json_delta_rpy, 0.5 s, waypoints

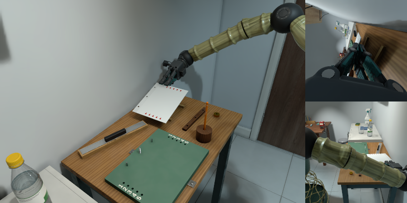R 891 -119 873, -11 97 -22, 2 -22 -98, 1. Base. Camera 308 639 1375, 56 -63 -53, -77 -64 -4

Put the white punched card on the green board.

{"arm": {"position": {"x": -92.9, "y": 175.0, "z": 6.3}, "rotation": {"roll": 4.7, "pitch": 0.5, "yaw": -2.2}, "grip": 0.00}, "base": {"forward": -0.1, "left": 0.0, "turn_left": 0.0}}
